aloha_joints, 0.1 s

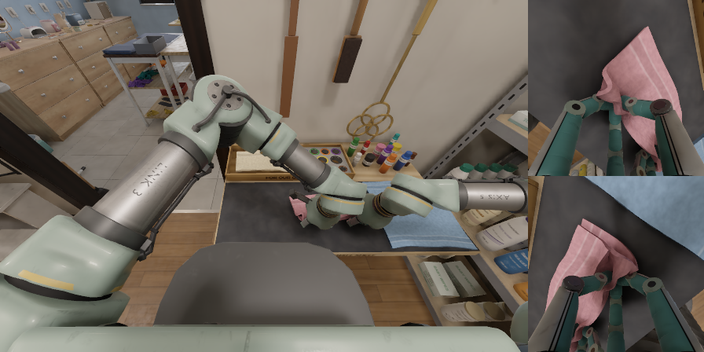R joints 98 67 -121 140 -147 81 57, 376 -298 19, 28 0 -96, -96 0 -28, 3, tips 0 -13 146, 6 4 144, -7 4 144. L joints 102 -19 -116 99 -121 79 99, 374 -160 20, 28 0 -96, 96 1 28, 4, tips 0 12 143, 8 -5 142, -7 -6 142. Torso joints 267. Base. Head 0 49. Camera 103 -3 540, 66 0 -75, 0 -100 0
[1.773, -0.326, -2.024, 1.734, -2.119, 1.378, 1.725, 0.03, 0.000, 0.012, 0.143, 0.008, -0.005, 0.142, -0.007, -0.006, 0.142, 1.712, 1.164, -2.116, 2.437, -2.564, 1.420, 0.992, 0.02, 0.000, -0.013, 0.146, 0.006, 0.004, 0.144, -0.007, 0.004, 0.144, 0.267, 0.000, 0.000, 0.000, 0.000, 0.849]

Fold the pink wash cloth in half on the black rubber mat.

[1.778, -0.322, -2.020, 1.732, -2.113, 1.379, 1.716, 0.11, 0.000, -0.009, 0.131, -0.017, 0.010, 0.121, 0.017, 0.009, 0.122, 1.718, 1.163, -2.114, 2.436, -2.551, 1.424, 0.987, 0.21, 0.000, 0.015, 0.128, -0.024, -0.014, 0.117, 0.022, -0.013, 0.118, 0.267, 0.000, 0.000, 0.000, -0.001, 0.849]
